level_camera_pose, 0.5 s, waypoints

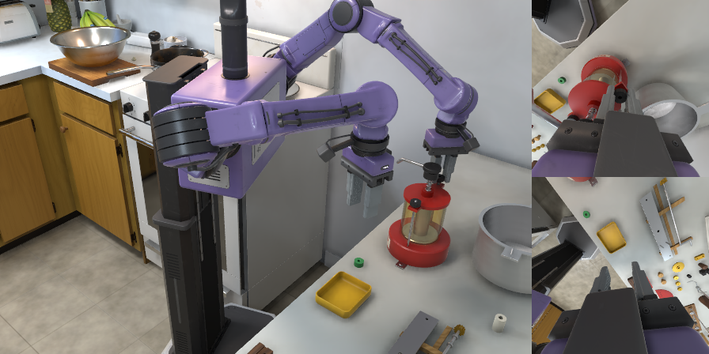R 189 562 840, 0 100 0, 49 0 -87, 41. L 432 651 1099, 0 100 0, 100 0 8, 22. Base. Camera 1662, 0 51 86, 100 0 0
R547640460500600500549500413041 L608663525500600500600500508022 B500500500

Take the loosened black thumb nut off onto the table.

R565641478500600500539500408041 L609648533500600500581500441000
